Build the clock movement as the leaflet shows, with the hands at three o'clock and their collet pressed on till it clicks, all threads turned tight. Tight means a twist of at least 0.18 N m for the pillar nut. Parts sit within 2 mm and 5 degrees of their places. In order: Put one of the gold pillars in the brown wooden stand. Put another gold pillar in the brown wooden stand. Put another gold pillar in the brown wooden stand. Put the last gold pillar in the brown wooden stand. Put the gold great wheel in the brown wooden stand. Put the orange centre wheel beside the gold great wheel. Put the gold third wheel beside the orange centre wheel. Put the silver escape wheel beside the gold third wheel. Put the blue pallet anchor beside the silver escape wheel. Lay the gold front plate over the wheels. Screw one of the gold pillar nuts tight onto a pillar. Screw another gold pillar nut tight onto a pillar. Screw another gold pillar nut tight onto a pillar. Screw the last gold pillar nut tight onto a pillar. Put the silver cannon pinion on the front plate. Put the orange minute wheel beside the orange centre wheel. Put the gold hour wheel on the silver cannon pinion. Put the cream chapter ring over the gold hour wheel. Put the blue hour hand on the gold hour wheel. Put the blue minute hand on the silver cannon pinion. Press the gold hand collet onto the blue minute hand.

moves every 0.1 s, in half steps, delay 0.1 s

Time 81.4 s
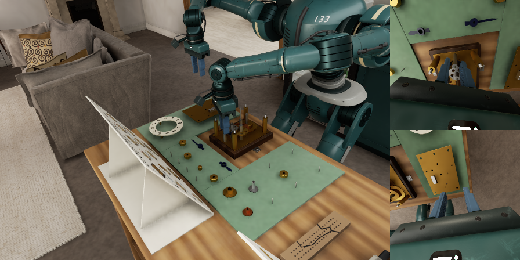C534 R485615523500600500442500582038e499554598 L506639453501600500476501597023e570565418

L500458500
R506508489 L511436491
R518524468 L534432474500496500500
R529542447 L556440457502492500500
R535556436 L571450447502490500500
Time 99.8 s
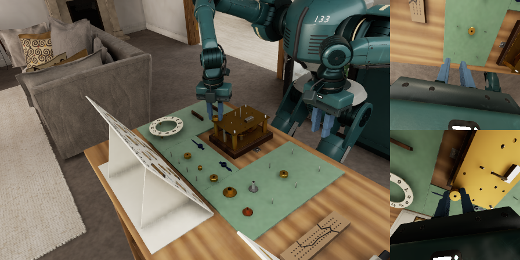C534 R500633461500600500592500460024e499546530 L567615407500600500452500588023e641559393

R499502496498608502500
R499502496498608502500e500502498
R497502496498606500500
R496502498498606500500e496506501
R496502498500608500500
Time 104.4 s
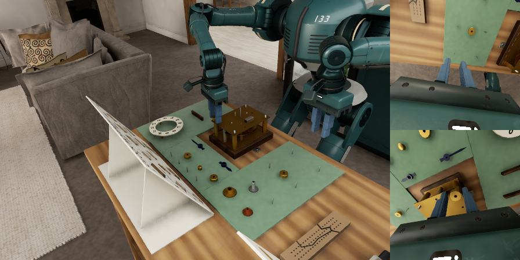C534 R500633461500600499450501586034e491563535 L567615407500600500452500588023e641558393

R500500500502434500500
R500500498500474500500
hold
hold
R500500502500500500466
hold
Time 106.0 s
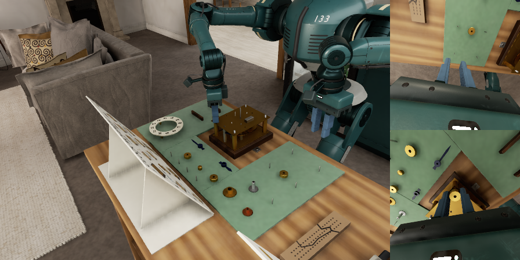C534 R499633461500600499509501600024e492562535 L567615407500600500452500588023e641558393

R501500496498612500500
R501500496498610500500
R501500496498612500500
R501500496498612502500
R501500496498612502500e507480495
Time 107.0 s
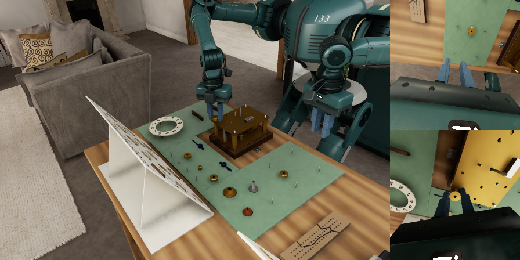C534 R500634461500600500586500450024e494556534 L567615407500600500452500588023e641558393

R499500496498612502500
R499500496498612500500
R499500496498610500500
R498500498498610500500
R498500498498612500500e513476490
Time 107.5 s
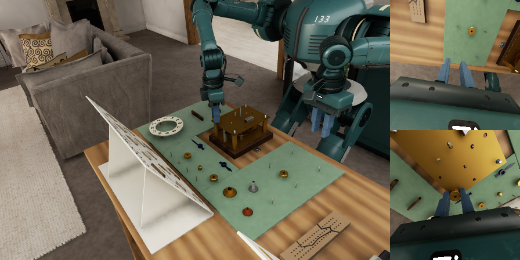C534 R500634461500600499504499400024e496551532 L567615407500600500452500588023e641559393

R496500498498612500500
R498500498500612500500
R498500498500612500500
R498500498500604500500
R498500500500566502500
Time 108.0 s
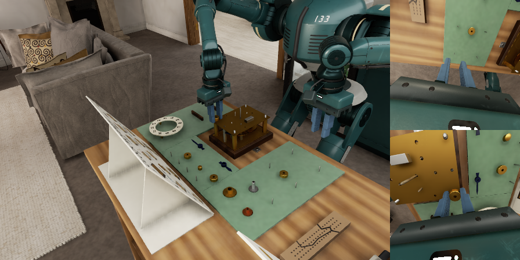C534 R500634461500600499418499443024e500545529 L567615407500600500452500588023e641558393

R498500500500526502500
hold
hold
R498500500500500500510
hold
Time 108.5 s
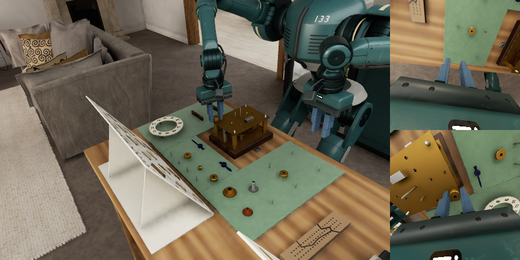C534 R500634461500600499408499461024e501543528 L567615407500600500452500588023e641558393

hold
hold
R500500500500492502500
R500500500500454500500
R500500500500414500500
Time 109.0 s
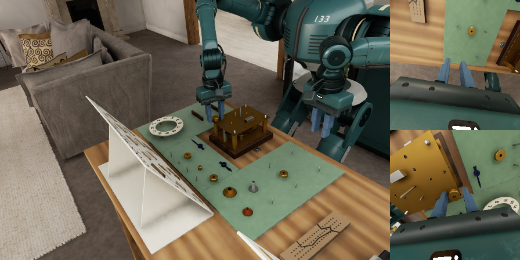C534 R499634461499600499410499456034e501543528 L567615407500600500452500588023e641558393

R500502500500394500500
R500500500500388500500
R502500500500388500500
R500500500500390502500
R500502500500388502500e491516505
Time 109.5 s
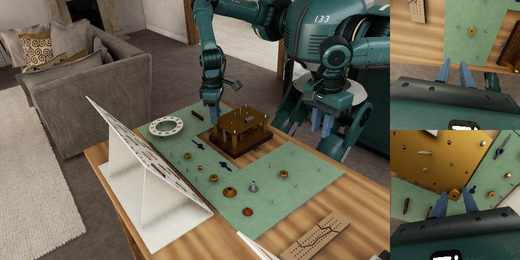C534 R500634461500600499484499401034e497549531 L567615407500600500452500588023e641558393

R500500500500388500500
R500500500502388500500
R500500500502388500500
R500500500500390500500
R500500500500390500500e493514507
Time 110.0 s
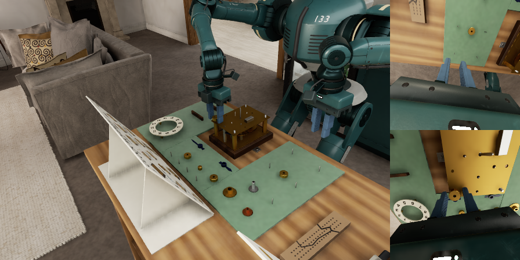C534 R500634461499600499575500434034e495554533 L567615407500600500452500588023e641558393

R500502500500390500500
R500500498500388500500
R500500500500390500500
R500500500500390502500e498506502
R500500500500388500500
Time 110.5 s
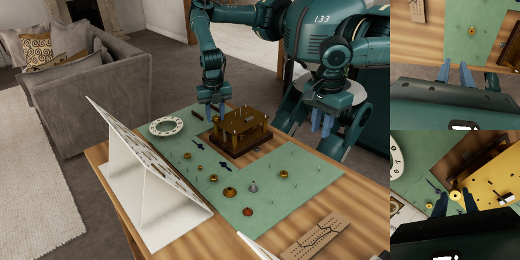C534 R499634461500600499596501528034e493559534 L567615407500600500452500588023e641558393

R500500500502388500500
R500500500502388500500
R500500500500388500500
R500500500500390500500
R500500500500390500500e498506502
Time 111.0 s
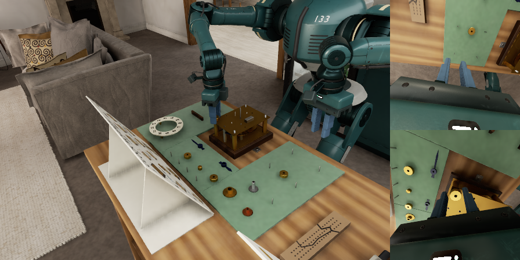C534 R499634461499600499536501593034e492562535 L567615407500600500452500588023e641558393

R500500500500388500500
R500500500500388500500
R502502500502388500500
R500500500502396500500
R500500498500434500500
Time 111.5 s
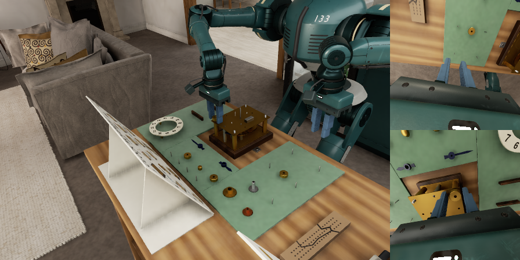C534 R500634461500600499441500580034e491565535 L567615407500600500452500588023e641558393

hold
hold
R500500502500500500500
hold
R500500500500500500466
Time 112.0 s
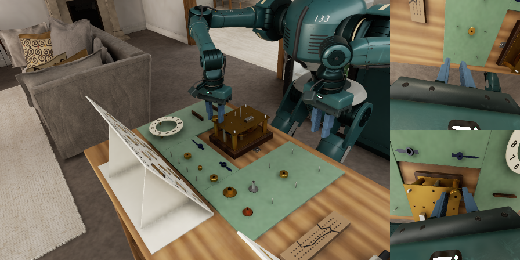C534 R500634461500600499420500560034e491566536 L567615407500600500452500588023e641558393

hold
hold
hold
R502500500500508500500
R502500500500544500500e502490498
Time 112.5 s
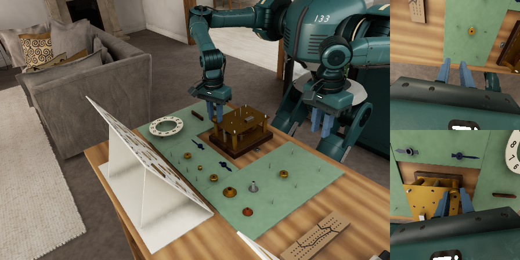C534 R499634461499600499420500560024e491565536 L567615407500600500452500588023e641558393

R502500500500586500500
R502500498500606500500
R502500498498612500500
R502500498498612500500
R502500498498610500500e504484497
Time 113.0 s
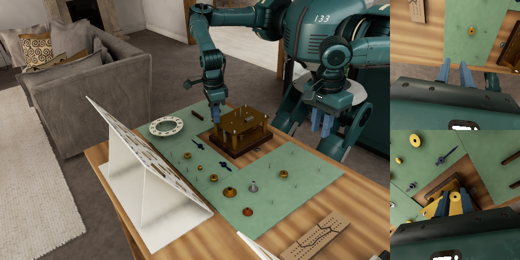C534 R499634461499600499478500598024e491563535 L567615407500600500452500588023e641558393

R502500498498612500500
R502500496498612500500
R502500496498612500500
R502500496498610500500
R501500496498612500500
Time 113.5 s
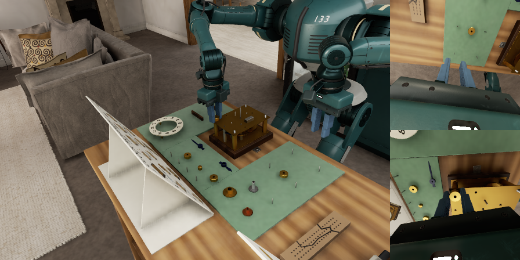C534 R499634461499600500577500564024e492560535 L567615407500600500452500588023e641558393

R501500496498612500500e507480495
R501500496498614502500
R501500494498612502500
R499500494498612502500
R499500496498610502500
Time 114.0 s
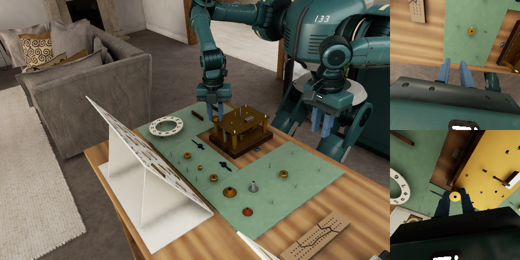C534 R500634462500600500595500468024e494556534 L567615407500600500452500588023e641558393

R499500496498610502500
R499500496498612502500
R497500496498612502500e511478491
R497500496498614500500
R497500496498612500500
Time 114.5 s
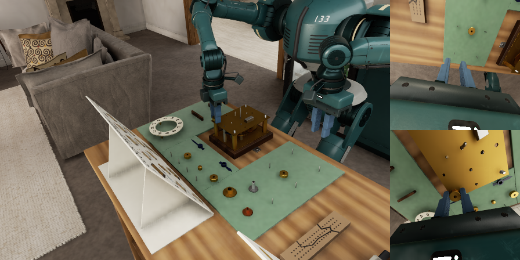C534 R500634461500600500525500403024e495552532 L567615407500600500452500588023e641558393

R496500498498612502500
R496500498498612502500
R496500498500612500500
R496500498500614500500e518474488
R496500499500606500500
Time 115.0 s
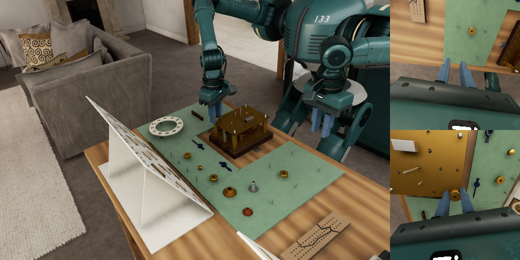C534 R500634461500600499439499421024e498548530 L567615407500600500452500588023e641558393

R496500499500568502500
hold
R498500500
hold
R498500500500500500510
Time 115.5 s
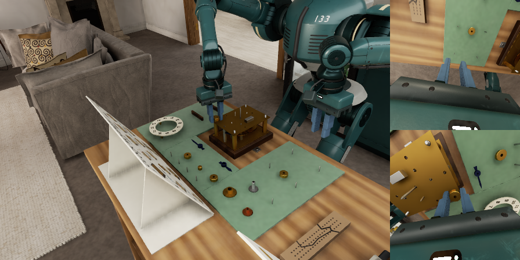C534 R500634461500600499408499460024e501544528 L567615407500600500452500588023e641558393

hold
hold
hold
R500500500500492502500
R500500500500454502500
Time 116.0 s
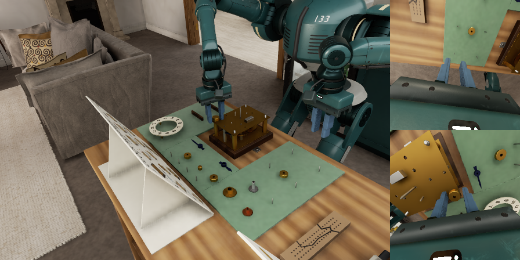C534 R500634461500600499408499460034e501544528 L567615407500600500452500588023e641558393

R500500500500414500500
R500500500500392500500
R500500500500390500500
R500500500500388500500
R500502500500388500500
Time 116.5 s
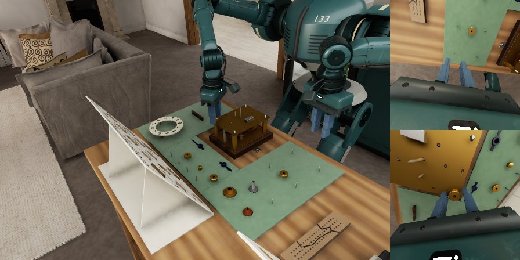C534 R500634461499600499466499406034e498548531 L567615407500600500452500588023e641558393

R500500500502388500500
R500500500502390502500e494514503
R500500500500390500500
R500502500500388500500
R500500500500388500500
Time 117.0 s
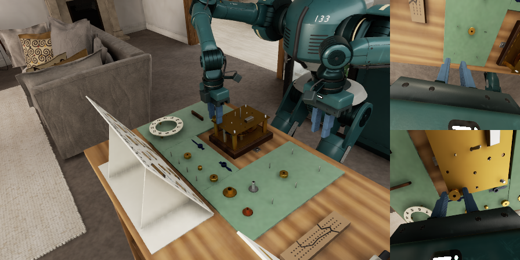C534 R500634461500600499561500421034e495554533 L567615407500600500452500588023e641558393

R500500500500388500500
R500500500500390500500e496512503
R500502500500390500500
R500500500500390500500
R500500500500390500500
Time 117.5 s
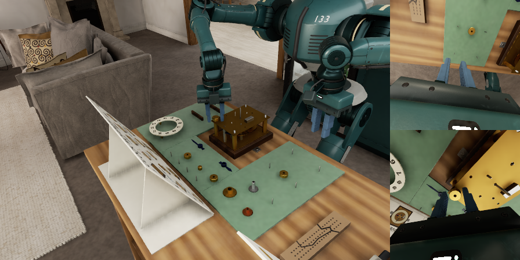C534 R499634461500600499600501509034e493558534 L567615407500600500452500588023e641558393

R500500500500388500500
R500500500500388502500e498506500
R502500498500388502500
R500500500502390500500
R500500500502388500500
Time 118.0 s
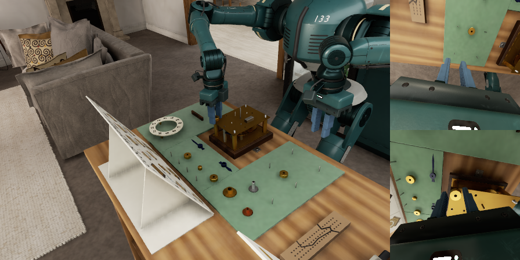C534 R500634461499600499554502584034e492561535 L567615407500600500452500588023e641558393

R500500500500388500500
R500500500500388500500
R500500500502388500500e500504498
R500500500502388500500
R500500500500396500500
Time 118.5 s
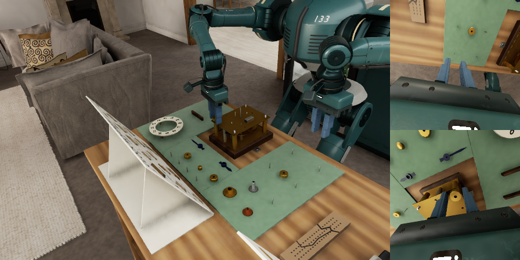C534 R499634461499600499448500586034e491564535 L567615407500600500452500588023e641558393

R500500500500434500500
R500500500
hold
hold
R500500500500500500500
R500500500500500500466
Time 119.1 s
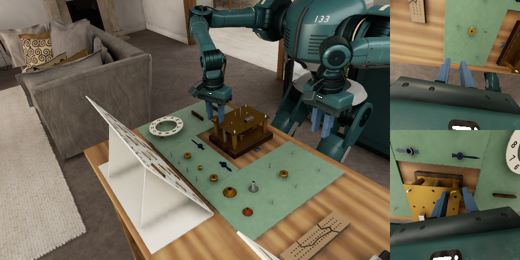C534 R500634461499600499420500559034e491565535 L567615407500600500452500588023e641558393

hold
hold
hold
R502500498500508500500
R500500500500544500500
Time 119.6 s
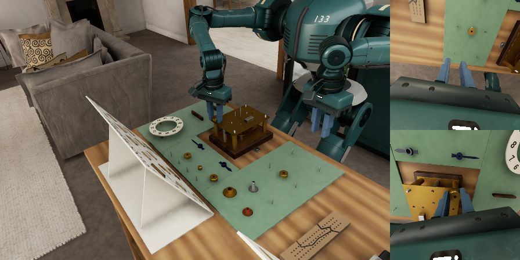C534 R499634461499600499420500560024e491565535 L567615407500600500452500588023e641558393

R502500498498586500500
R502500498498608500500e502488498
R502500498498610500500
R502500498498612500500
R502500498498610500500
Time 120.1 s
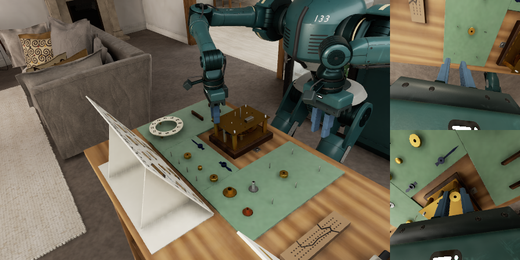C534 R499634461499600500488500599024e491563535 L567615407500600500452500588023e641558393

R502500498498612500500e504484499
R502500496498612500500
R502500496498612500500
R502500496496612499500
R501500496496612499500
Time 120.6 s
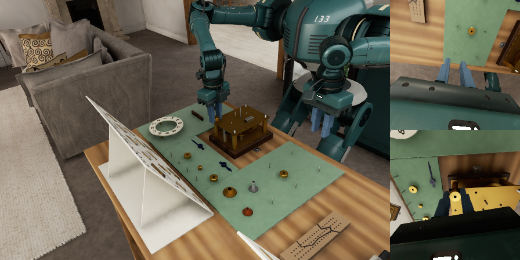C534 R499634461499600500578500563024e492561534 L567615407500600500452500588023e641558393

R501500496498612500500
R501500496498610500500e507482493
R501500496498612502500
R499500496498612502500
R499500496498614500500
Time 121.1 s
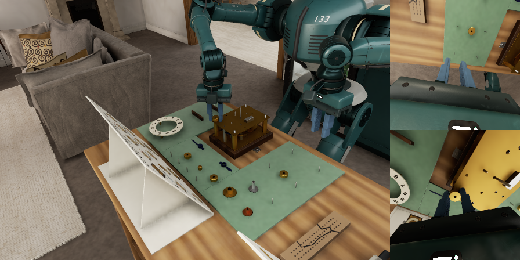C534 R500634461499600499595500468024e493557534 L567615407500600500452500588023e641558393

R499500496498612500500
R499500496498614500500
R499498496500612500500e511476491
R498498498500614500500
R500498498500614500500
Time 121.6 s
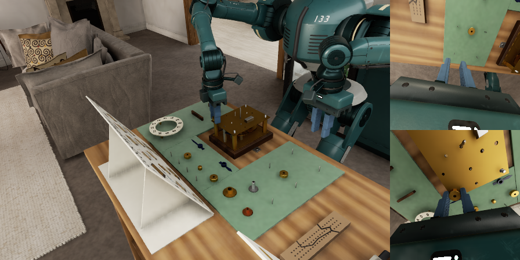C534 R499634461500600499524500403025e495553532 L567615407500600500452500588023e641558393

R502500498498612500500
R500498498498614500500
R500498498500608500500
R498498498500568500500
R498500498500528500500
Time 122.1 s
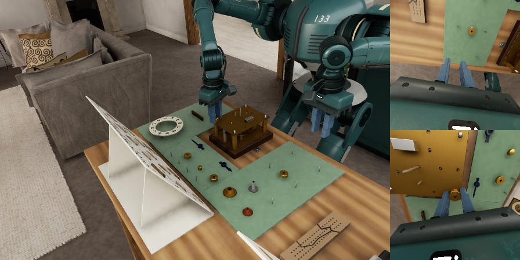C534 R500634461499600500434499425025e498548530 L567615407500600500452500588023e641558393

hold
hold
R498500498498500500510 L500500498500500500522
hold
hold
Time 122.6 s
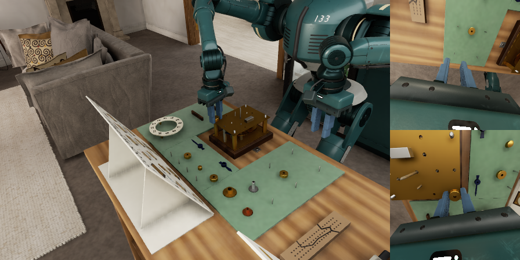C534 R500634461500600499430499429030e498547530 L567615407500600500452500588029e641558393

hold
hold
hold
R500496500 L496504501500498500500
R500482500 L475522505500492500500
R500466502500494500500 L451544508500486500500
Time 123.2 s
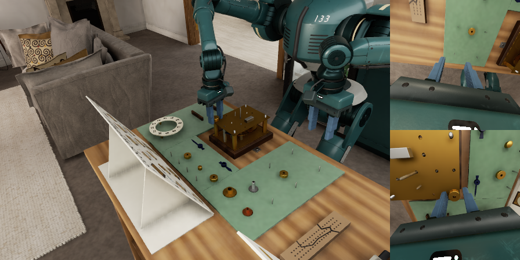C534 R500634461500600499430499428034e498547530 L566615407500600500451500587045e640558393

R496460514502464500500 L434564510500482500500
R494460528502432500500 L430578509500480500500
R491464539500414500500 L436590508500478500500
R490470545500410500500e487490555 L449594507500476502500
R490476549500412500500 L467584506500480502500
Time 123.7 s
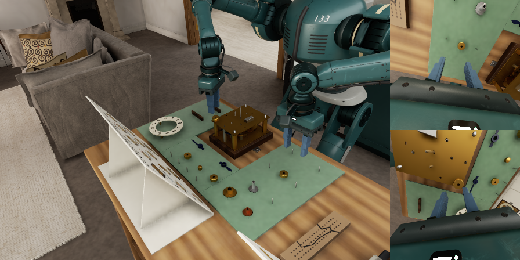C534 R499625465500600499457499410034e497544538 L553630409501600501440500580045e622561392

R490478549500412500500 L484566502500486502500e469518502
R487478551500410500500 L494538501e484506502
R489482553502410500500 L498514500e498502500
R489484553502412500500 Le504502499
R489486553500412500500 L500500500500498500500
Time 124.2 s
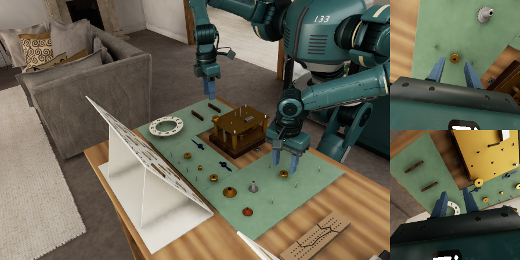C534 R495618479499600499543499410034e493544553 L546647410500600500430500571045e615565392

R487486553500410500500 L500498500
R489486553502410500500
R489488551502412500500
R489490553500412498500e501512555 L500500500
R487490553500412498500
